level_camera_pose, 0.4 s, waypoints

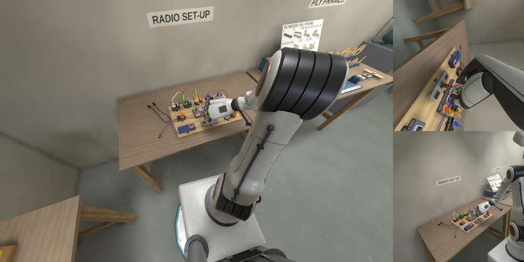R 91 621 575, -22 75 63, -94 0 -34, 24, tips 22 32 177, 22 94 178, 9 61 105, -14 57 94, -30 56 85. Base. Camera 715, 0 81 58, 100 0 0
R523655394478575563406500466024t500500500i500500500m500500500r500500500l500500500 B500500500

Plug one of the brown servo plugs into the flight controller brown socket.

R523655394478575563406500466005t501515498i502482497m500500499r500501498l501500498
